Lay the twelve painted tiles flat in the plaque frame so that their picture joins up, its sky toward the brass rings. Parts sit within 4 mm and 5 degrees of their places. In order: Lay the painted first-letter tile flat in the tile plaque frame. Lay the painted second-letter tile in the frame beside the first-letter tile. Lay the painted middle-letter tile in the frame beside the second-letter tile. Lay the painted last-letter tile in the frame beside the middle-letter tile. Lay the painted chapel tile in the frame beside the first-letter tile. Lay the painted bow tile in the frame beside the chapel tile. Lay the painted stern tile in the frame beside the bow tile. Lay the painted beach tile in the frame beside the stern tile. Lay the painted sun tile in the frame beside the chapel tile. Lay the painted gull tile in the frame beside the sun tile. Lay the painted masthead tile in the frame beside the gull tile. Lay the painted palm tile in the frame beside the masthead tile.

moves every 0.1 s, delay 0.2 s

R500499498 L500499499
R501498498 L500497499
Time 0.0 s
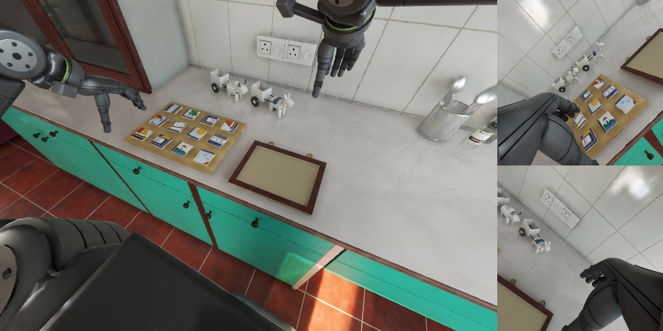C550 R536551349500600500548500588080t513490603i518589604m503590605r489590602l476588586e567500264 L426574351500600500452500412081t513510603i518411604m503410605r489410602l476412586e380564274 E529550

R501493498e499494501 L501492498e500493500
R501485499e499487501 L501485498e500486500
R500477499e499479501 L501478498e500478500
R500471498e499475501 L500471498e500474501
R500467498e499473500 L500467499e500472503
R501468498e499473500 L500468499e500472502
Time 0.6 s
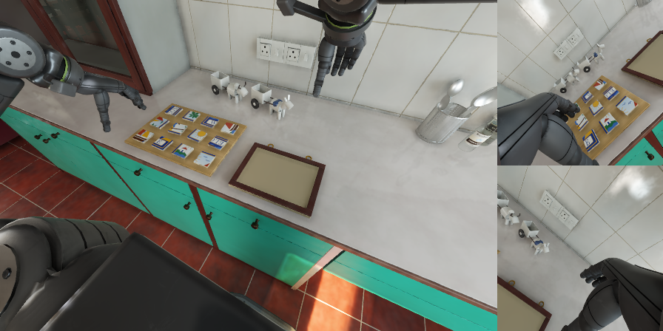C550 R536550349500600500548500588080t513490603i518589604m503590605r489590602l476588586e567498264 L426573351500600500452500412081t513510603i518411604m503410605r489410602l476412586e380563274 E529550

R501471499e499474501 L501471499e500473501
R501473498e499474501 L501473498e500474500
R500474498e499475501 L501473498e500474500
R500474498e499475501 L500473498e500474500
R500474498e499475501 L500473498e500474500
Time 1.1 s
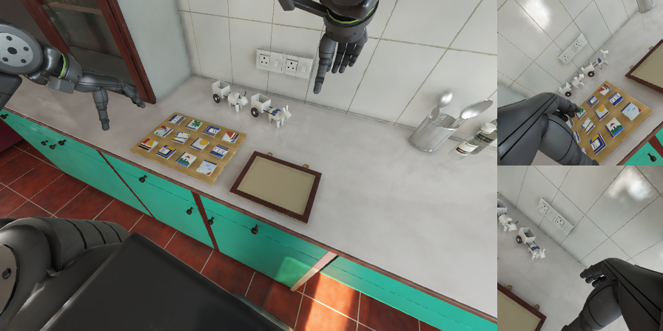C550 R536549349500600500548500588080t513490603i518589604m503590605r489590602l476588586e567499264 L426572351500600500452500412081t513510603i518411604m503410605r489410602l476412586e380564275 E529550

R501475498e499475501 L500474499e500475500
R501475498e499475501 L501474499e500475500
R501474499e499475501 L501474499e500475500
R500473499e499475502 L501474498e500474500
R500475498e499475502 L501476498e500474499
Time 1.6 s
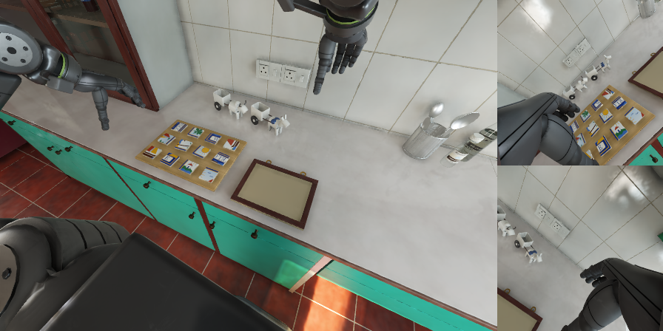C550 R536549349500600500548500588080t513490603i518589604m503590605r489590602l476588586e567499264 L426572351500600500452500412081t513510603i518411604m503410605r489410602l476412586e380563275 E529550

R500480498e500476502 L500480498e500476497
R501488498e500484502 L500487498e500483497
hold
hold
hold
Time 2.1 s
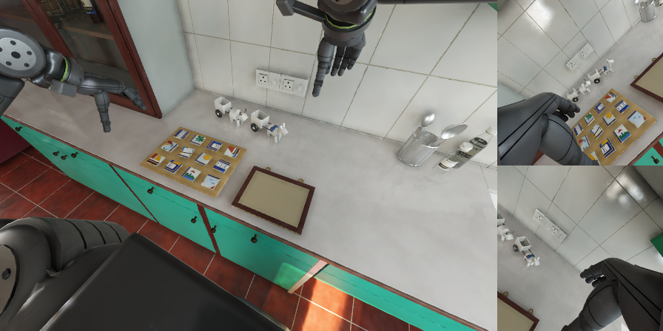C550 R536551349500600500548500588080t513490603i518589604m503590605r489590602l476588586e567500265 L426574351500600500452500412081t513510603i518411604m503410605r489410602l476412586e380564274 E529550

B500501499
B498505493
B495513482
B492522469
B489531458
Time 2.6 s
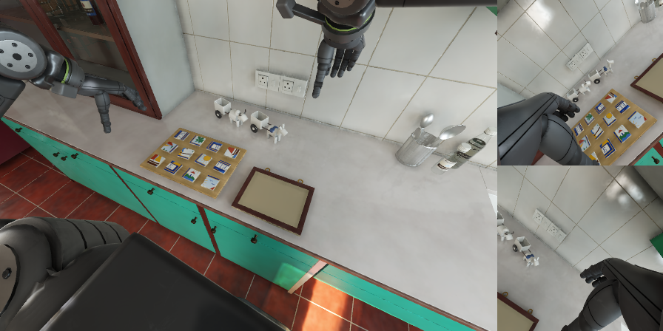C550 R536551349500600500548500588080t513490603i518589604m503590605r489590602l476588586e565500264 L426574351500600500452500412081t513510603i518411604m503410605r489410602l476412586e379564275 E529550

B486539448
B484546439
B483552431
B483556425
B482558421
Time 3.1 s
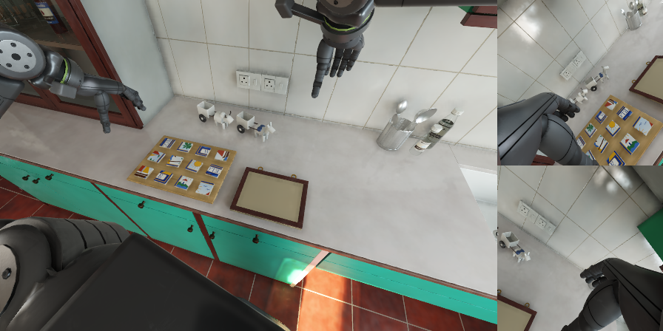C550 R536551350500600500548500588080t513490603i518589604m503590605r489590602l476588586e564500263 L425574351500600500452500412081t513510603i518411604m503410605r489410602l476412586e378564278 E529550

B482559420
B482559421
B482557423
B483553427
B484549434
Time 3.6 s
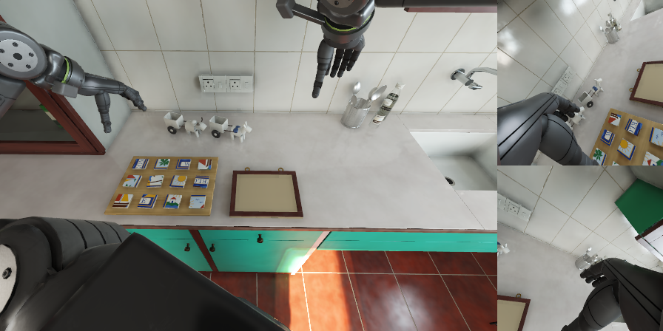C550 R536551350500600500548500588080t513490603i518589604m503590605r489590602l476588586e565500263 L426574351500600500452500412081t513510603i518411604m503410605r489410602l476412586e379564278 E529550

B486543442
B488536452
B490527462
B493519474
B496510487
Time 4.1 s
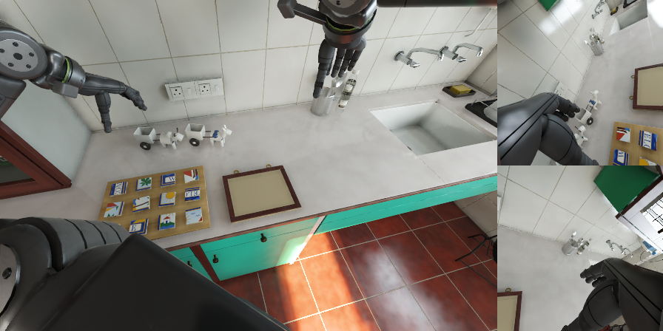C550 R537551349500600500548500588080t513490603i518589604m503590605r489590602l476588586e568500264 L426574351500600500452500412081t513510603i518411604m503410605r489410602l476412586e381564274 E529550

hold
hold
hold
hold
hold
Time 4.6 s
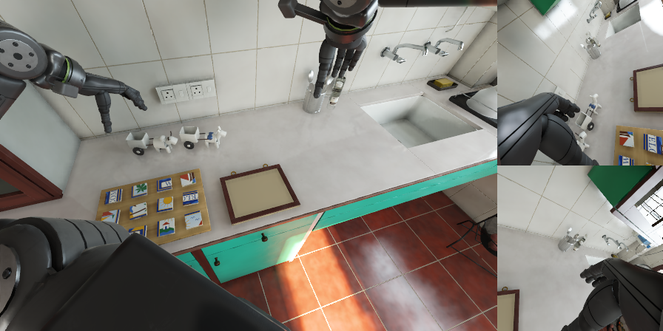C550 R537551349500600500548500588080t513490603i518589604m503590605r489590602l476588586e567500264 L426574351500600500452500412081t513510603i518411604m503410605r489410602l476412586e380564274 E529550

E503501
E520506
E545513
E566518
E566518
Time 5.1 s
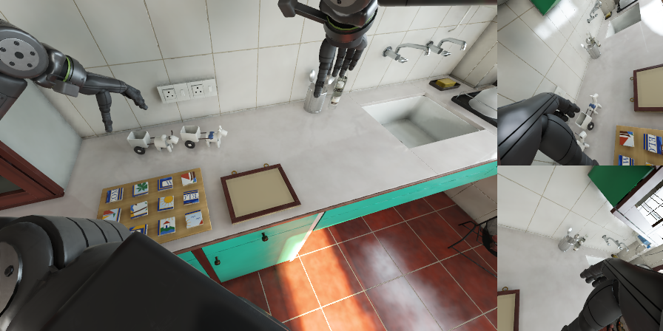C551 R541551348500600500551500586080t513490603i518589604m503590605r489590602l476588586e568500262 L430574353500600500449500414081t513510603i518411604m503410605r489410602l476412586e382564278 E531551

E546513
hold
hold
hold
hold
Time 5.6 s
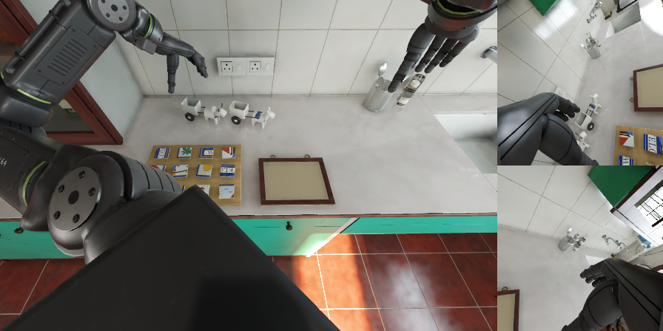C555 R568550335500600500571500570080t513490603i518589604m503590605r489590602l476588586e573498244 L463573368500600500429500430081t513510603i518411604m503410605r489410602l476412586e397563308 E546555

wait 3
Lr500502500
Li501500500m501500500r500521501l501508504
Li502500500r501546487l503534504
Lm502500500r502550465l506552486
Lr502534455l505544465
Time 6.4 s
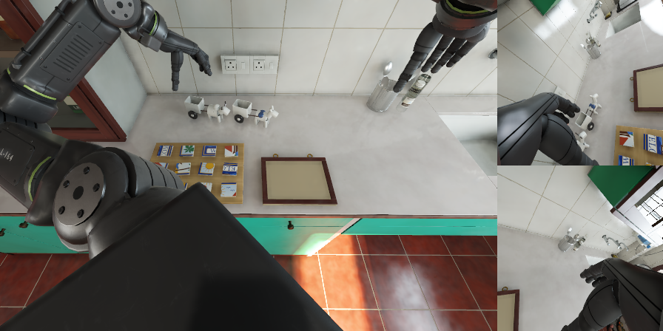C555 R569550334500600500572500570080t513490603i518589604m503590605r489590602l476588586e573498244 L464573368500600500428500430081t513510603i519411604m504410605r490433602l477424591e397563308 E546555

Ll503522463
hold
Lr500500496l500500493
L500500499t500497501i500506501m500503500r500499498l500499496
L502503501500502500500t500495501i500508501m500505500
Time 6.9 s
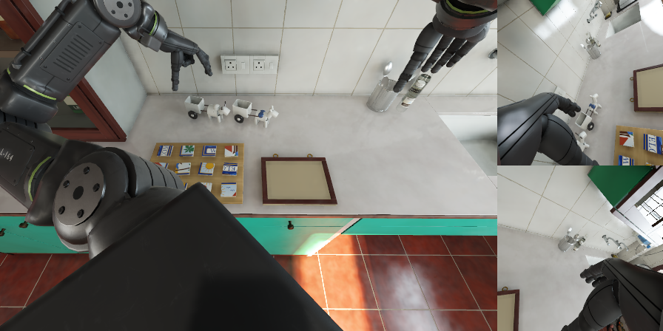C555 R569550334500600500572500570080t513490603i518589604m503590605r489590602l476588586e573498244 L464573368500600500428500430081t513511603i520411604m505411605r492467557l482468553e397563308 E546555

L503510504500505500500m500505500r500500499e502505503
L505524508501510500500t500495500i500504500m500505500e504512504
L506539511501514500500t500495500m500505500e505519503
L506555515501517500500t500495501i500502500m500502500e507524503
L505566516500520499500t500485501i500507501m500507500r500500498l501500498e507522503
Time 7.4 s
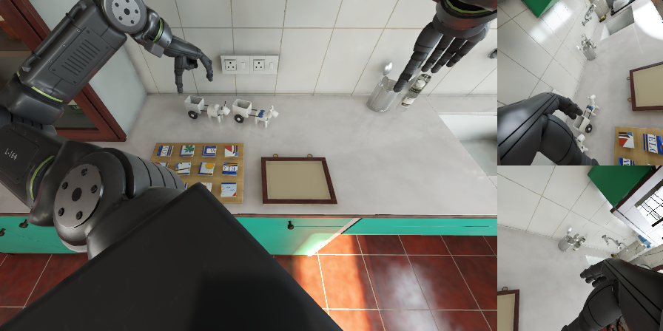C555 R569549334500600500572500570080t513490603i518589604m503590605r489590602l476588586e573498244 L465579371500600500422500438072t513503604i520420605m505418605r492466555l482467550e398566310 E546555

L502573516500521499500t500499500i501500500m500502500r500499500l501500500e509523504
L499576515501522499500i500498500r500500501e509519505
L495577514501522500500r500500501l500500501
L493577512501521500500m500499500
L489576511501520500500
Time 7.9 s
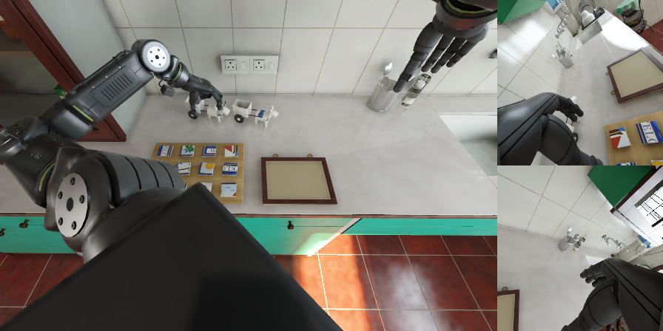C555 R569550334500600500572500570080t513490603i518589604m503590605r489590602l476588586e573498244 L466610378501600499407501465066t513500605i520421606m505421605r492466556l482467550e402575311 E546555

L487574509501519500500
L486567508501517500500e516509518
L487556506501514500500e517510518
L489540503501510500500e514509513
L492528501501507500500
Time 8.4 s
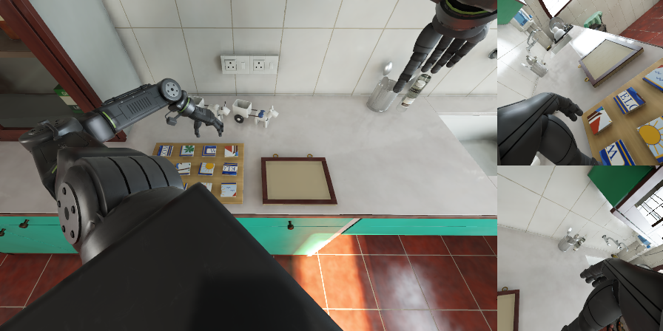C555 R569550334500600500572500570080t513490603i518589604m503590605r489590602l476588586e573498244 L460643383501600499400501493067t513501605i520420606m505421605r492466556l482467550e408578318 E546555

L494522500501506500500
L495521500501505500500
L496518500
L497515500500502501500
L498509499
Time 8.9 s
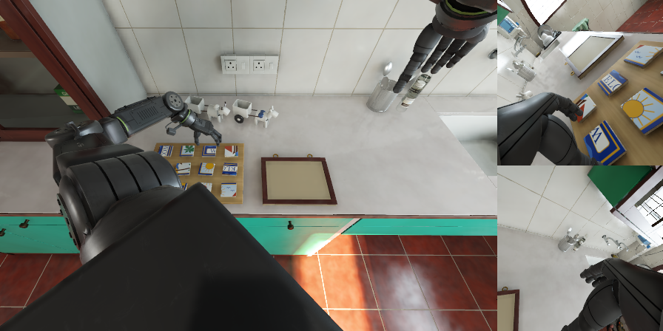C555 R569550334500600500572500570080t513490603i518589604m503590605r489590602l476588586e573498244 L458653384501600500400501500067t513501605i520420606m505421605r492466556l482467550e413583321 E546555

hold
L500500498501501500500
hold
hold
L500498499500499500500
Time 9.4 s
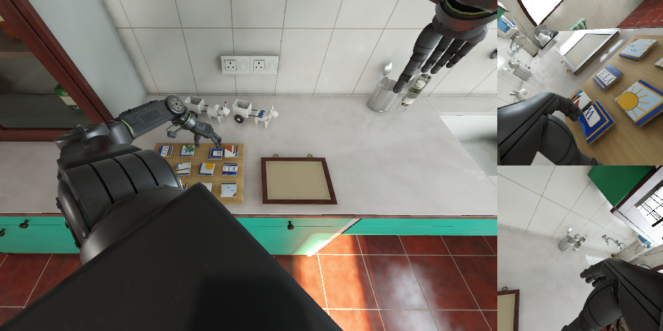C555 R569550334500600500572500570080t513490603i518589604m503590605r489590602l476588586e573498244 L458655384501600500400501502067t513501605i520420606m505421605r492466556l482467550e414585321 E546555

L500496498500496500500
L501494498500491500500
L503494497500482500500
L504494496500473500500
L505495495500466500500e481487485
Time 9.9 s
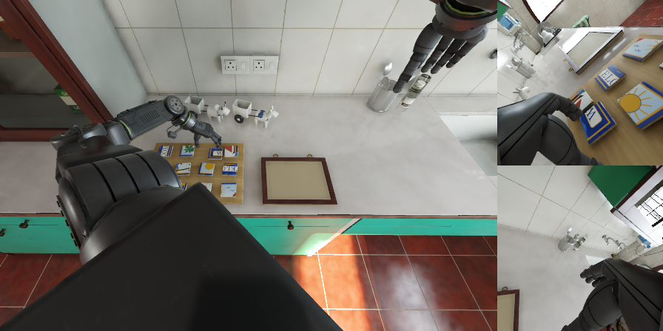C555 R569550334500600500572500570080t513490603i518589604m503590605r489590602l476588586e573498244 L458654384501600500400501492067t513501605i520420606m505421605r492466556l482467550e412584319 E546555

L506496495501462500500e481481487
L506497496501464499500e485479493
L507497496501468499500e490485494
L506498496500472499500e494496493
L505498496500475499500
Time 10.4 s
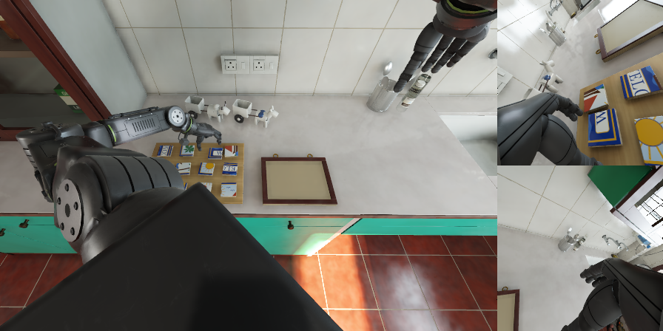C555 R569550334500600500572500570080t513490603i518589604m503590605r489590602l476588586e573498244 L460653383500600501419500441067t513501605i520420606m505421605r492466556l482467550e405577315 E546555

L504498496500475499500
L505499496500473499500
L506500496500465500500
L507500496501458500500
L507501497501456500500
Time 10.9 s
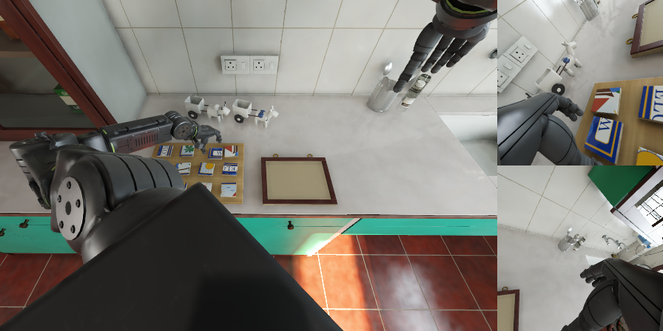C555 R569550334500600500572500570080t513490603i518589604m503590605r489590602l476588586e573498244 L463653381500600500450500413067t513501605i520420606m505421605r492466556l482467550e404584308 E546555

L507501497502460500500
L505503497501469500500
L504504497501479501500
L502503498500489501500
hold
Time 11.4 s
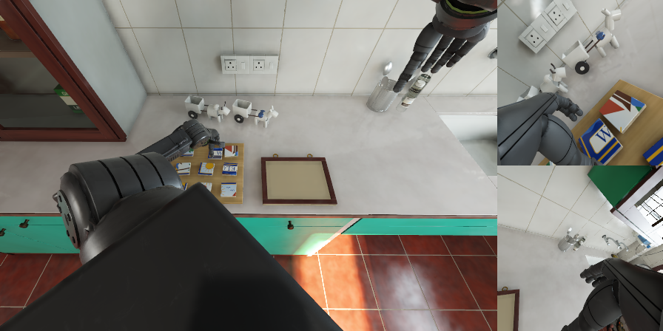C555 R569550334500600500572500570080t513490603i518589604m503590605r489590602l476588586e573498244 L465654381500600501497501400067t513501605i520420606m505421605r492466556l482467550e414603299 E546555

hold
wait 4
L500498498
hold
hold
L500499498
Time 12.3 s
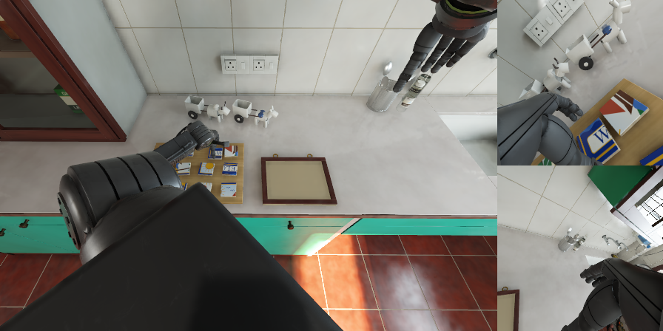C555 R569550334500600500572500570080t513490603i518589604m503590605r489590602l476588586e573498244 L465654380500600501499501400067t513501605i520420606m505421605r492466556l482467550e415604299 E546555

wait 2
L499500499
L498502499
L497504498500500499500
L497505498
L498506498
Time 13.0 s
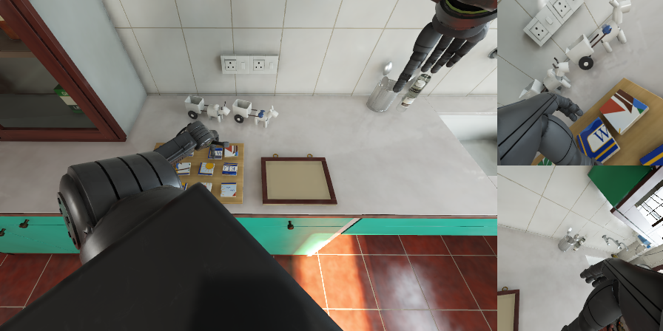C555 R569550334500600500572500570080t513490603i518589604m503590605r489590602l476588586e573498244 L465655380500600501499501400067t513501605i520420606m505421605r492466556l482467550e415604299 E546555

L499506499
L500506499
L500505499
L500505499
L500505498
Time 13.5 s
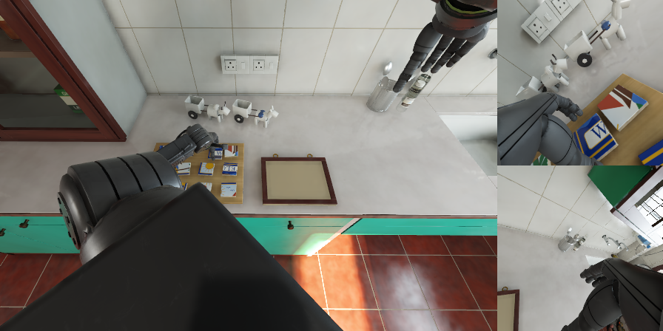C555 R569550334500600500572500570080t513490603i518589604m503590605r489590602l476588586e573498244 L464658380500600501499501400067t513501605i520420606m505421605r492466556l482467550e415605298 E546555

L500505498
L500504499
L500503499
L500502499
L500502499
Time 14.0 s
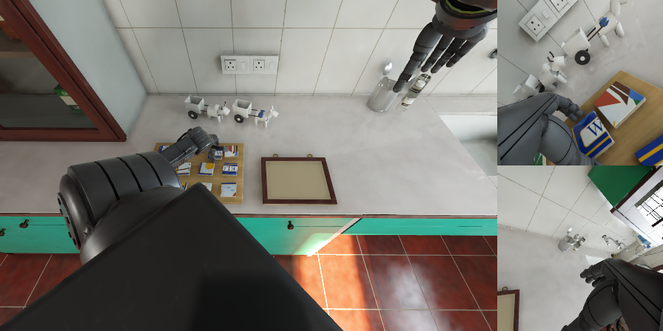C555 R569550334500600500572500570080t513490603i518589604m503590605r489590602l476588586e573498244 L464660380501600501499501400067t513501605i520420606m505421605r492466556l482467550e416606298 E546555

L500503499
L500503499
L500504498
L500499499
hold
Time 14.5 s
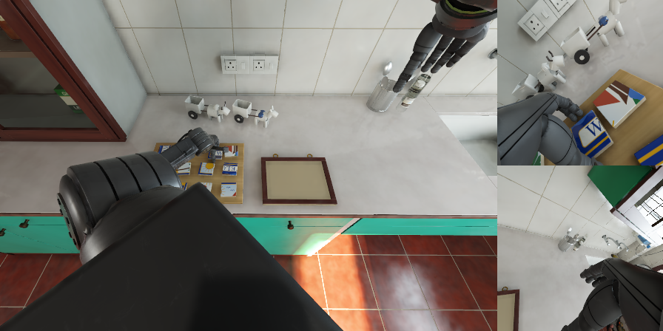C555 R569550334500600500572500570080t513490603i518589604m503590605r489590602l476588586e573498245 L464661381501600501499501400068t513501604i520420606m505421605r492466556l482467550e416607298 E546555

L499499499
hold
hold
Lm500499501
Lt500496500i500503500m500504500
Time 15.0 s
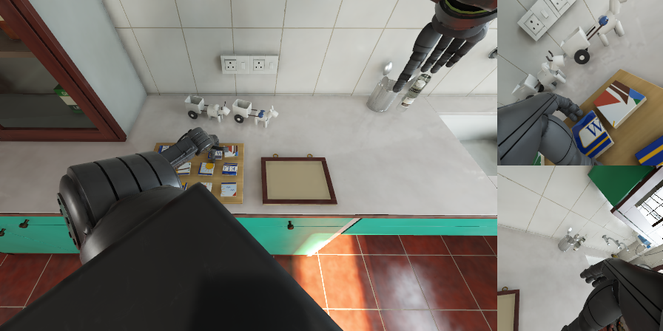C555 R569550334500600500572500570080t513490603i518589604m503590605r489590602l476588586e573498244 L464661380500600501499501400068t513501604i520420606m505420605r492466556l482467550e416606298 E546555

L500499498t500490500i500508500m500510500
Lt500498500i501500500m500501500
Lt500495500i500502500m500502500r500500498l500500498
L500498499t500495500i500502500m500501500
L500494499r500500497
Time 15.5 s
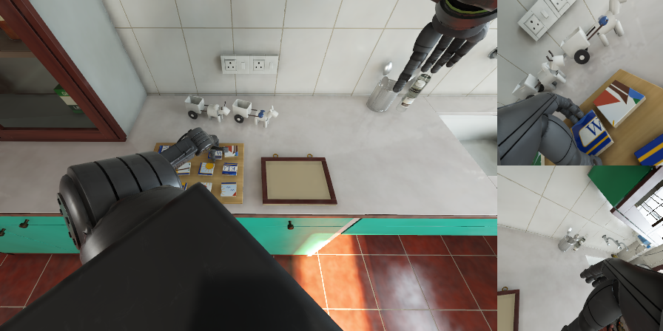C555 R569550334500600500572500570080t513490603i518589604m503590605r489590602l476588586e573498244 L464661380500600501499501400058t513495605i520424606m505425605r492466555l482467549e416606298 E546555

L501490499l500500498
L504488497499500500500t500496500i500502500m500503500r500500498
L510487493497500500500r500499498l500499498
L522486485493500500500i500503500
L535485477489500500500
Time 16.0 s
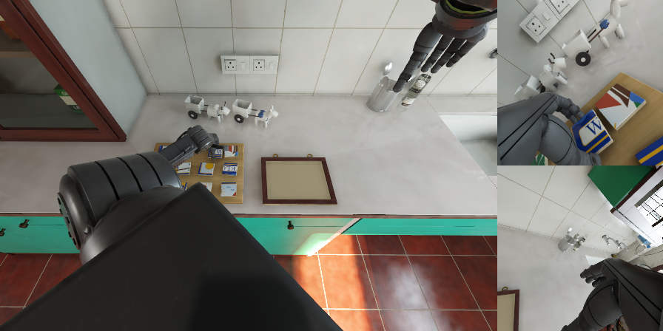C555 R569550334500600500572500570080t513490603i518589604m503590605r489590602l476588586e573498244 L465658379500600500499500400052t513492605i520427606m505427605r492466552l482467547e416606298 E546555

L549485468487500500500t500496500e512497527
L557487463487500500500e511487540
L560490460490500501500e509474553
L557493461493500500500e511461563
L549495464e516455564
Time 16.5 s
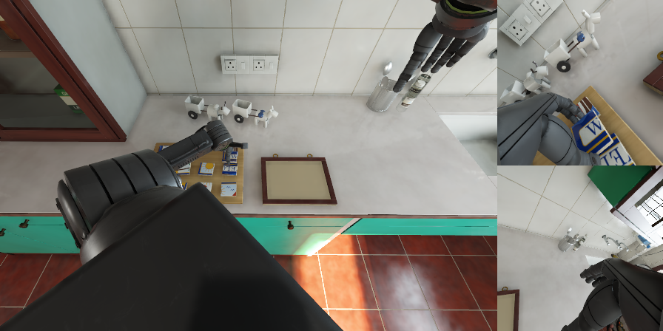C555 R569550334500600500572500570080t513490603i518589604m503590605r489590602l476588586e573498244 L485652367500599484499484401052t513492605i520427606m505427605r492465551l482466546e420603310 E546555

L541497469499500500500e522455559
L533498473501499500500e527459551
L528499477502499500500e531463544
L524499480503499500500e532466538
L522500482504500500500e537468534
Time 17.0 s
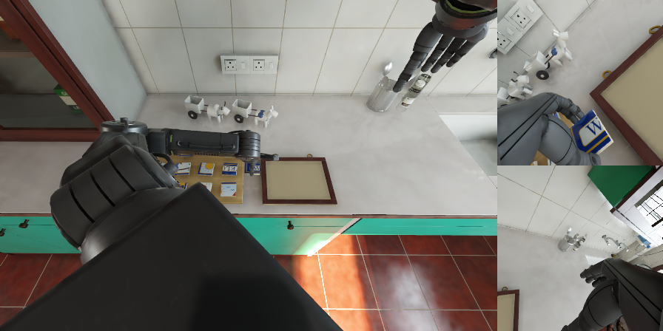C555 R569550334500600500572500570080t513490603i518589604m503590605r489590602l476588586e572498244 L504651353500599483499483401052t513492605i520427606m505427605r492465551l482466546e430586334 E546555

L521500483504500500500e542468531
L521500483505500500500e548467529
L522501483506500500500e557465527
L523502482507500500500e567464523
L523503482508500500500e578464516
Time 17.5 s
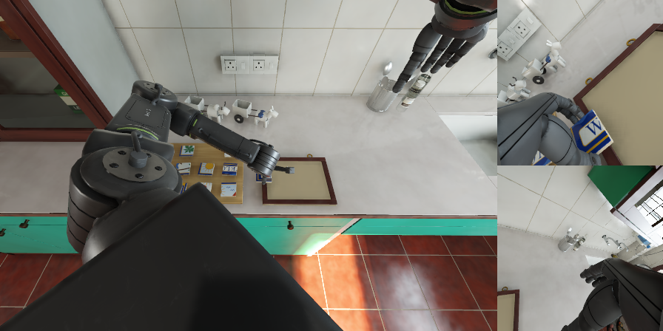C555 R569550334500600500572500570080t513490603i518589604m503590605r489590602l476588586e572498244 L515653345501600491499491400052t513492605i520427606m505427605r492465551l482466546e448573347 E546555

L522505484508500501500e578469508
L517506488507500501500e563480501
L511506492505500501500e542492497
L505504495e522498497
hold
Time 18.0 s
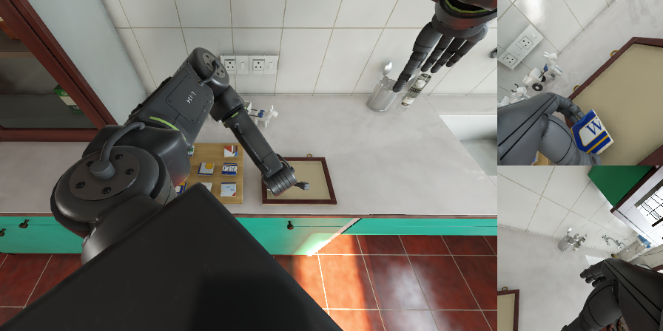C555 R568550334500600500572500570080t513490603i518589604m503590605r489590602l476588586e572498244 L522655341500600500499500400052t513492605i520427606m505427605r492465551l482466546e476562351 E546555

hold
hold
hold
L500505498
L500510498500499500500
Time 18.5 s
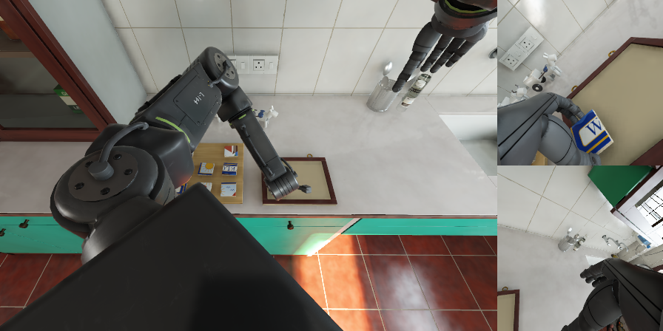C555 R568550334500600500572500570080t513490603i518589604m503590605r489590602l476588586e572498244 L523656340500600501499501400052t513492605i520427606m505427605r492465551l482466546e478562350 E546555

L499511498
L499508498
L498505499
L498503499
L498501499
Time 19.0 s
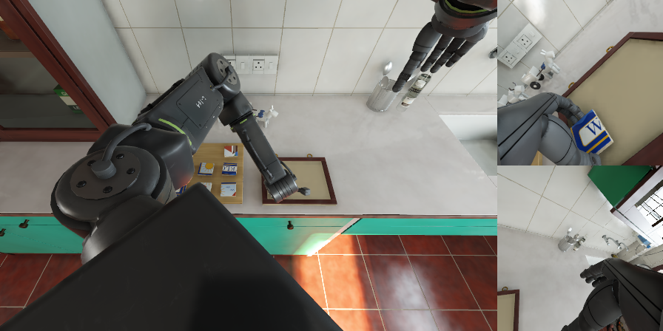C555 R568550334500600500572500570080t513490603i518589604m503590605r489590602l476588586e572498244 L522660340500600501500501400052t513492605i520427606m505427605r492465551l482466546e479565350 E546555

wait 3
L499500498t501497500i500501500
Lt500499500m500501500
L499500497t500501500i500499500m500499500
L499499498t500502500i500499500m500498500
L499498499495501500500t500502500i500498500m500498500
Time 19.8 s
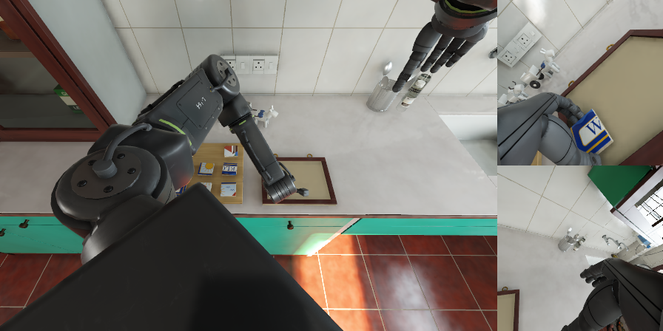C555 R568550334500600500572500570080t513490603i518589604m503590605r489590602l476588586e572498244 L522660340500600501500501400053t513493605i520427606m506427605r492465551l482466546e478566350 E546555

L499496500490502500500t500503500i500498500m500498500
L499495499487503500500t500502500m500498500
L499495497488504500500t500502500i500501500
L499496493i500501500r500500501l500500501e489499501
L500498490e493505500
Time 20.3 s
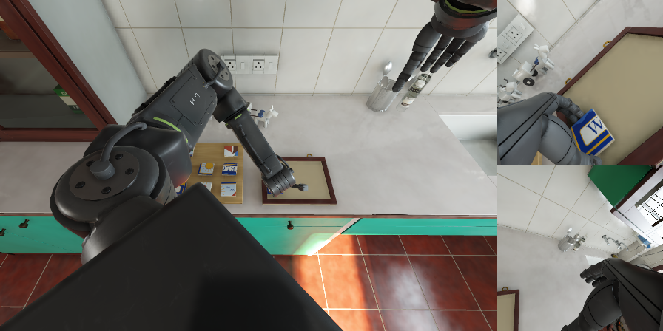C555 R568550334500600500572500570080t513490603i518589604m503590605r489590602l476588586e572498244 L521659339500599487497487401059t513496605i520425606m506424605r492465551l482466546e474562351 E546555

L499499487t500501500e497508499
L500499487
L499499489
L500499491
hold
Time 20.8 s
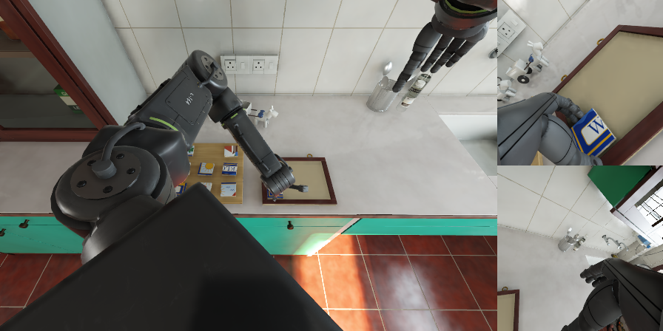C555 R568550334500600500572500570080t513490603i518589604m503590605r489590602l476588586e572498244 L521658335500599486496486401059t513496605i520425606m506424605r492465552l482466547e472564351 E546555

Lm500501500
hold
Li500503500
hold
Li500504500m500502500
L500500500
L499499504i500505501m500503500
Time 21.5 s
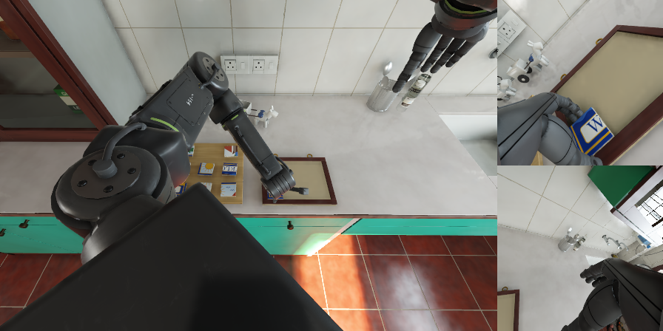C555 R568550334500600500572500570080t513490603i518589604m503590605r489590602l476588586e572498244 L521658334500599486496486401061t513497605i520423605m506423605r492465552l482466547e472565351 E546555

L499496506
L499490506m499500500
L499486503500502500500i500499500m500499500r500500501l500500501
L498486501501506500500i500497499r500500502l501501502
L494488503500514500500
